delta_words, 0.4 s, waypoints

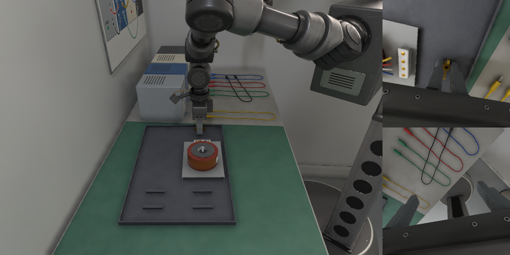R 277 291 1166, 0 100 0, 69 0 73, 110. L 16 534 779, -1 100 0, 3 0 100, 14. Base. Camera 565, -1 56 83, 100 3 0

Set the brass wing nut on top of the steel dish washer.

R right 0 L right 1 up 62 near 17 ccw 16 close 14
